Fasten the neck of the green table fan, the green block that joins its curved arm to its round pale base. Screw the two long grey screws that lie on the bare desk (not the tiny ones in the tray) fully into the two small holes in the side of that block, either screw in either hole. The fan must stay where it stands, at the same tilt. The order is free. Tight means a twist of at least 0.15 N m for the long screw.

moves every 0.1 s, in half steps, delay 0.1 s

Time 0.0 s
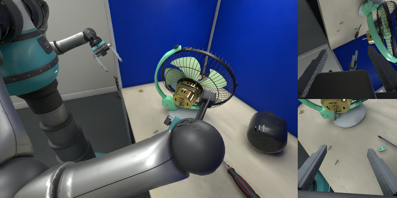C536 R525577323515565574583532455080e450553273 L453566421559553440580459543080e354549439

hold
R500504500 L500504500
R500514500e500514500 L500514500e500514500
R500528500e500528500 L500528500e500528500
R500538500e500538500 L500538500e500538500
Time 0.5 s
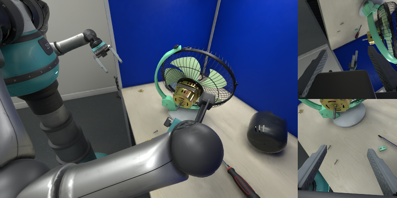C536 R525579323515565574583532455080e450554273 L453568421560553440580459543080e354550439

R500548500e498542501 L500548500e499542498
R500552500e498544501 L500552500e498544496
R500546500e500542500 L500546500e499544498
R500540500e500542500 L500540500e500542500
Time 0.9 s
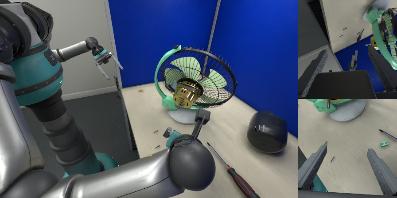C536 R525590323515565574583532455080e450563273 L453579421560553440580459543080e354559438

R500538500e500542500 L500538500e501540502
R500540500e500542500 L500540500e501540502
R500540500e500540500 L500540500e500542500
R500542500e500540500 L500542500e500542500
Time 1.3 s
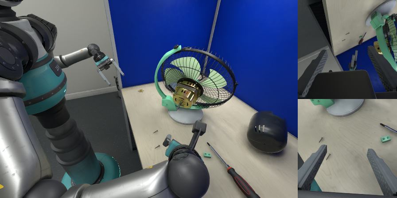C536 R525598323515565574583532455080e450572273 L453587421560553440580459543080e354568438

R500540500e500540500 L500540500e500540500
R500538500e500540500 L500540500e500540500
R500538500e500540500 L500540500e500540500
R500540500e500540500 L500540500e500540500
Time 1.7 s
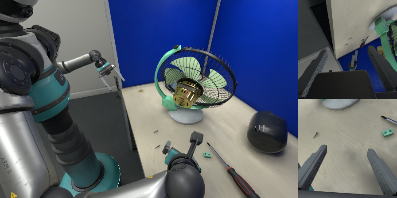C536 R525607323515565574583532455080e450581273 L453596421560553440580459543080e354577438

R500534500e502538499 L500532500e500538504
R500520500e504530498 L500520500e500530506
hold
hold
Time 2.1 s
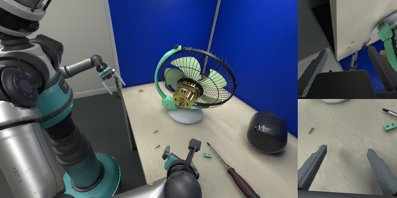C536 R525613323515565574583532455080e450589273 L453602421559553440580459543080e354584439

hold
R500504500
hold
R495498504496502502460
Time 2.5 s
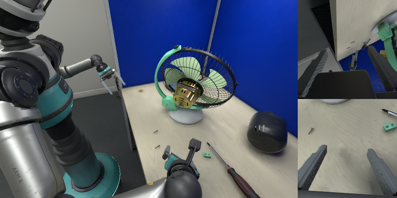C536 R525613323515565574583532455080e450589273 L453602421560553440580459543080e354585439

R485484517484508502460
R472472531472514505460
R460472545462520507460
R454484551455526507465
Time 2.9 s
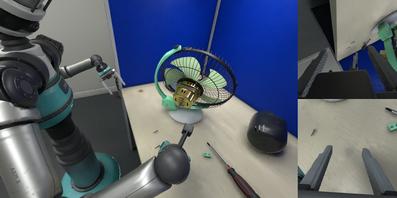C536 R521609328518577562579526444054e450588271 L453602421560553440580459543080e354585439

R454502556453528506500
R456516551457528505500
R463524541465524504500e541506546
R474524530475516502500e531500533
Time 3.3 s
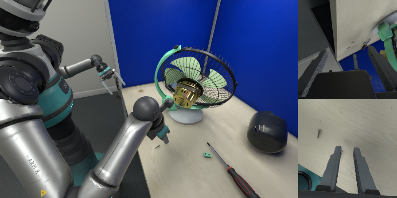C536 R511611339523593528565506424024e458587276 L453602421560553440580459543080e354585439

R487514516487508501500
R497504503
hold
hold
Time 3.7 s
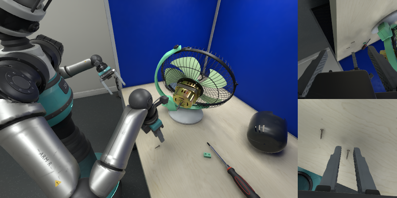C536 R509613342524595518560500420024e462587280 L453602421560553440580459543080e354585439

R501538497e489494479
R501568493500502500500e479496470
R500558494
R499528498
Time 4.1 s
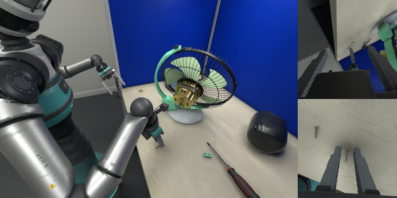C536 R509622340524595518559500420024e460586277 L453602421560553440580459543080e354585439

R500510500
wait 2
R500508500
R500510500
hold
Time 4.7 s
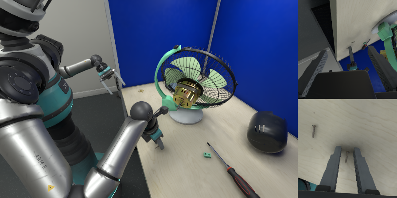C536 R509624341525595518559500420024e458587276 L453602421560553440580459543080e354585439

hold
R500508500500500500476
R500504500
hold
R502504499
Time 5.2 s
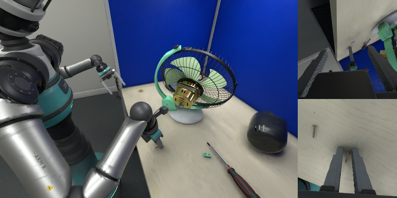C536 R509624341525595519559500420012e458587276 L453602421560553440580459543080e354585439

hold
hold
hold
R498502501498496501500
R496494506493478499500
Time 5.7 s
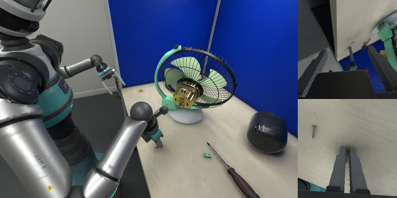C536 R509624341525595519560500420006e458587276 L453602421560553440580459543080e354585439

R491486515485454495500
R486484523477428492500
R481488527472408490500
R482492529472398490500
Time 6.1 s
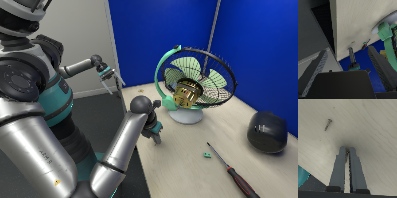C536 R507622344522596516586489451006e463584277 L453602421560553440580459543080e354585439

R480494530475396491500e532482519
R479496528475396493500e529484523
R479498528475394493500e529482523
R479498528478394494500e530480525
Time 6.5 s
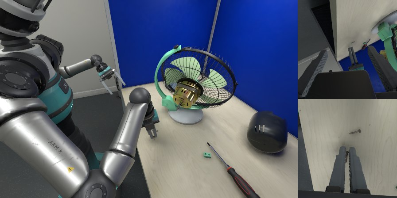C536 R503620350516598512594481528006e470579281 L453602421560553440580459543080e354585439

R481498527478394494500e528482525
R483500527481394495500e526482526
R481502527481394497500e527482528
R482502525482394499500e525482529
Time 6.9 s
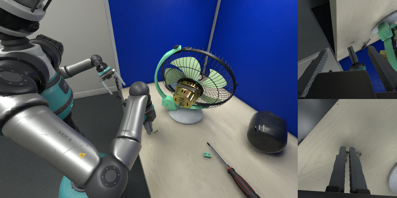C536 R499620356511599508544488589006e476575287 L453602421560553440580459543080e354585439

R482502525484394498500e521484530
R482504525485394500500
R485506526487392501500
R485508528488392503500
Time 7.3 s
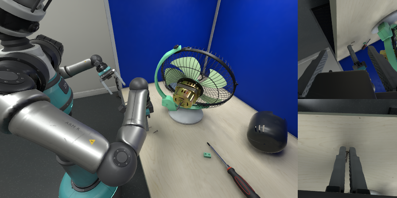C536 R495621362506600504467498594006e481571293 L453602421560553440580459543080e354585439

R485508526491394504500
R486510525493402503500
R489512522493414503500e508496529
R493512514496448502500
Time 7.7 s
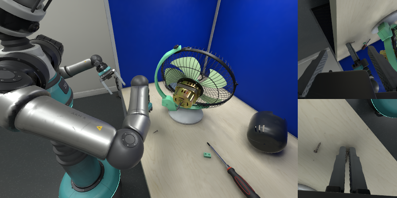C536 R492623368500600500408500540006e485568302 L453602421560553440580459543080e354585439

R497512503
R499508498500498500500
hold
hold
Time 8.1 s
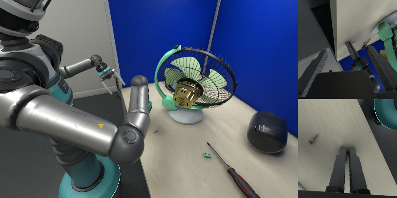C536 R491624369500600499405500532006e485568302 L453602421560553440580459543080e354585439

R499508498501500502516
hold
hold
hold
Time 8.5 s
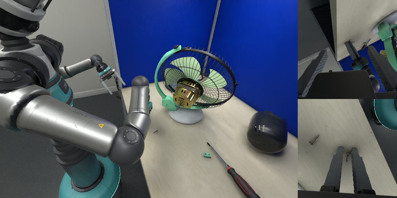C536 R492624368500600500405500532020e485568302 L453602421560553440580459543080e354585439

hold
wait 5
R494496502503510501500
R494482502508524499500
R500472500518548497500
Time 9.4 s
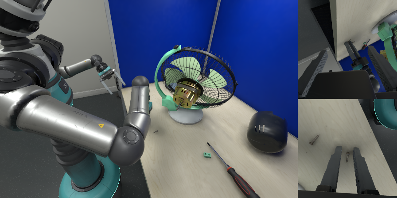C536 R491624368499600500406499534022e485568302 L453602421560553440580459543080e354585439

R499478498528572499500
R499486498536588503500
R500490500538592508500
R500492500540590514500
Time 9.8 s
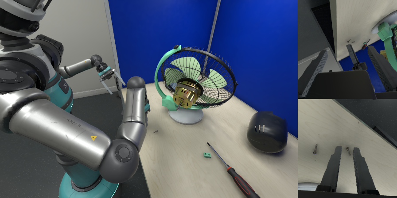C536 R491620368505598517433491573022e481570292 L453602421560553440580459543080e354585439

R500492500543588519500
R498492501545586525500
R500494500545584531500
R499496498547582535500
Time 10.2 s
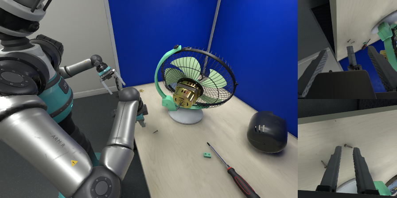C536 R491618368513590541494460591022e472575279 L453602421559553440580459543080e354585439

R499496498548578539500
R497498499551574544500
R500498500553570550500e432520461
R500500500552566554500
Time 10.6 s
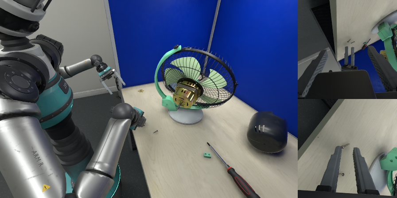C536 R491618368520577561555440558022e459578268 L453602421559553440580459543080e354585439

R499502498553562556500
R499502498555558560500
R499504498556552563500
R502504499552544559500
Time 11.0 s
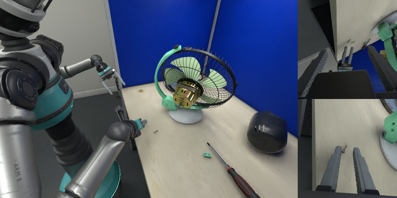C536 R491618368525558578592460500022e444583262 L453602421560553440580459543080e354585439

R502504499541532548500
R500504500528520532500
R500502500
hold
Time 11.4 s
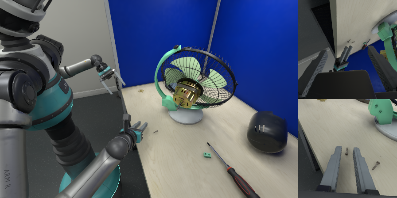C536 R491619368529541586595500468022e436585260 L453602421560553440580459543080e354585439

R500500500500500500500
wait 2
R505514511500502500500
R508526519500504500500
R506524515
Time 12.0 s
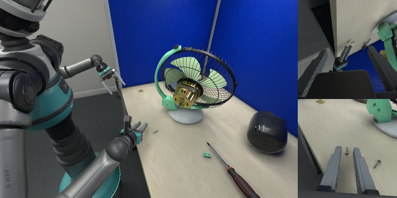C536 R491620368530541586594501467022e436586262 L453602421560553440580459543080e354585439

R502516504
R500508500
hold
hold
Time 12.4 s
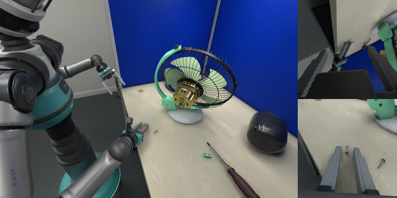C536 R492623370531540586594500466022e435589264 L453602421560553440580459543080e354585439

R500506500
R500508500
R500510500
hold
hold
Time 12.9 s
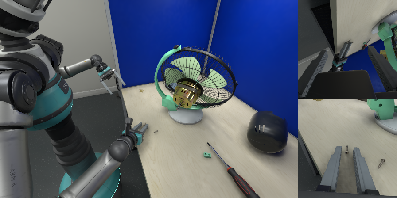C536 R492623370531539586594500466022e436588264 L453602421560553440580459543080e354585439

R501506502496500502478
R502504504
hold
hold
R501504502500498500500
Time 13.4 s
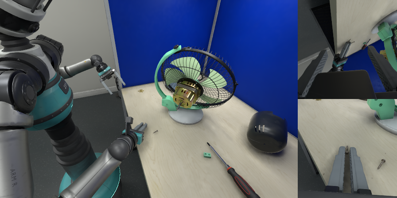C536 R492623370531541586594500466007e435589265 L453602421560553440580459543080e354585439

hold
hold
hold
R500476500
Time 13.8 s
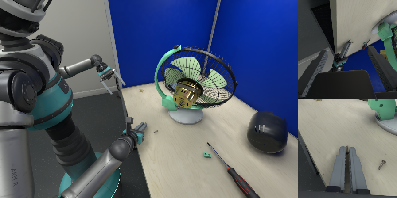C536 R492623371530540586594500467006e436589264 L453602421560553440580459543080e354585439

R506450504498500494500
R521440520496492465500
R535446533493484436500
R543458541492482421500
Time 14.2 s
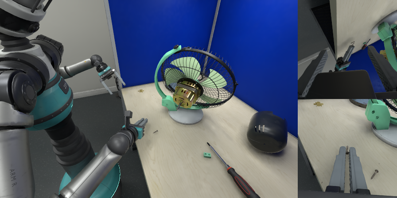C536 R494615372532539586595490469006e437589265 L453602421560553440580459543080e354585439

R543470541491484419500
R536484535491490430500
R526494526492494449500
R514500514495496472500
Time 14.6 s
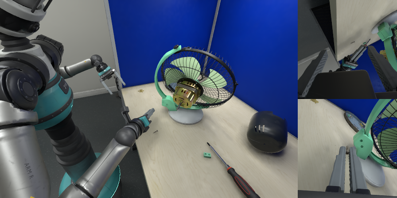C536 R503609381540524588577438482006e444591271 L453602421560553440580459543080e354585439

R506500504
hold
hold
R534508503
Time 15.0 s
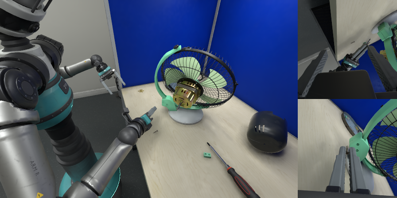C536 R505609383541521589569429485006e446591272 L453602421560553440580459543080e354585439

R566514508
R571512514
R551506518
R525504514
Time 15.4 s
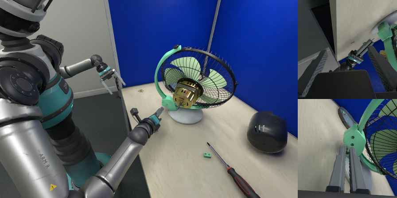C536 R516610384542521588569429485006e457587274 L453602421560553440580459543080e354585439

R509502505
hold
hold
R502502506
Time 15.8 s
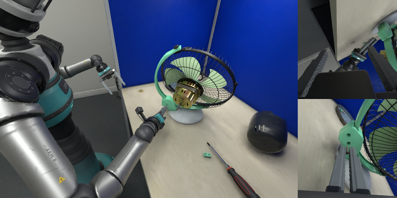C536 R520611386542521588569429485006e460585276 L453602421560553440580459543080e354585439

R507500512500498500500
R507500512
R506498508
R500500506
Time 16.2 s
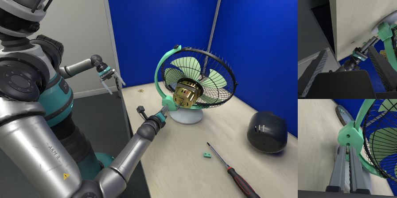C536 R521611388541521589569429485006e463585278 L453602421560553440580459543080e354585439

R502500506
R503500507
R501498508
R502500510
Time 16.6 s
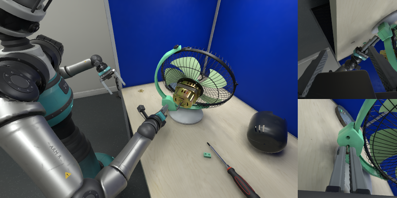C536 R521611389541521589569429485006e463585279 L453602421560553440580459543080e354585439

R500500511
R503500512
R503500512
hold
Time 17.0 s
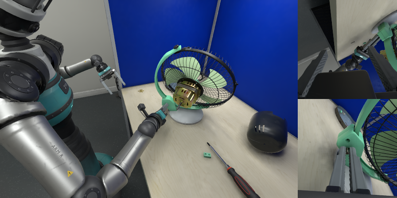C536 R522611392541521589569429485007e463587281 L453602421560553440580459543080e354585439

hold
hold
R499502503
R500502504501500502500
hold
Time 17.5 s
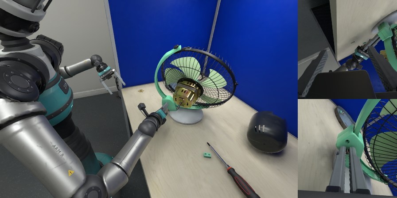C536 R522610392541521589569429485006e463588282 L453602421560553440580459543080e354585439

hold
R499502503500500500500
R499502503500500500518
hold
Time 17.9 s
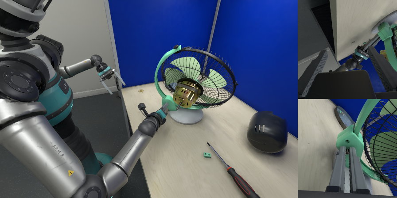C536 R522610392541521589569429485006e463588283 L453602421560553440580459543080e354585439

hold
hold
hold
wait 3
R495494487
